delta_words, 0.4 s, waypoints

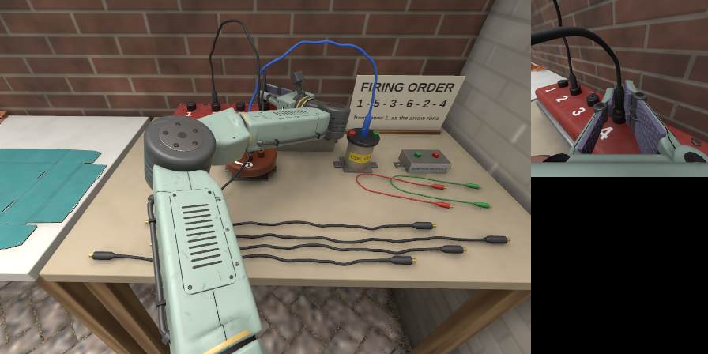R 6 301 729, -59 8 80, 80 0 59, 15. Base. Camera 1308, 0 64 76, 100 0 0

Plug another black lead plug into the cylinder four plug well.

R down 23 away 2 tipnear 2 tipright 1 close 15 B500500500
